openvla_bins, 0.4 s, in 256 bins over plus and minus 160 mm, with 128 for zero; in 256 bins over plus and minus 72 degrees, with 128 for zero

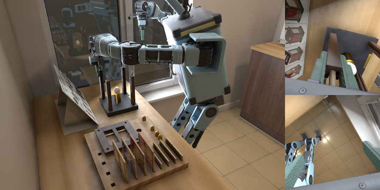R -4 -437 1610, 1 87 49, -9 -49 87, 110. L -260 -130 1349, 1 87 49, 90 -22 37, 21. Base. Camera 757, -1 -87 -49

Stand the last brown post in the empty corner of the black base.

128 128 128 128 128 128 255 128 135 132 128 128 128 0 128 128 128
